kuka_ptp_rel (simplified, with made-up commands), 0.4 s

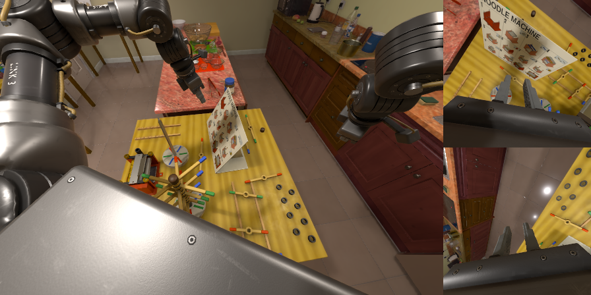R joints 128 16 -123 117 -75 0 117, 547 -222 420, 41 -29 -86, -81 32 -49, 26. L joints 113 48 -105 105 -71 7 -69, 572 304 393, 27 -17 -95, -61 -79 -3, 27. Torso joints 937. Base. Head 22 54. Camera 118 27 763, 55 22 -81, 37 -93 0

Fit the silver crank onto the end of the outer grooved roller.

R: PTP_REL {A1 0.02, A2 -0.06, A3 0.03, A4 0.01, A5 -0.02, A6 0.03, A7 0.05}
L: PTP_REL {A1 1.88, A2 -5.53, A3 3.05, A4 4.45, A5 -0.41, A6 -2.52, A7 1.47}
